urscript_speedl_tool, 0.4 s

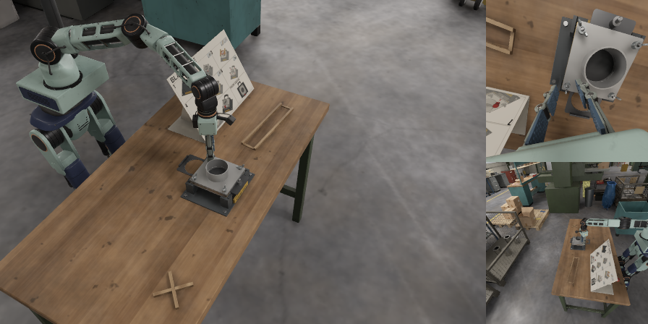R -128 1043 1060, 0 100 1, 2 1 -100, 43. Base. Camera 1140, -1 72 69, 100 1 0

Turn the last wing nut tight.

speedl(in_tool([-0.001, 0.001, 0.000, -0.01, 0.00, -2.10]), a=5)
rq_move(176)
set_base([0.000, 0.000, 0.000])
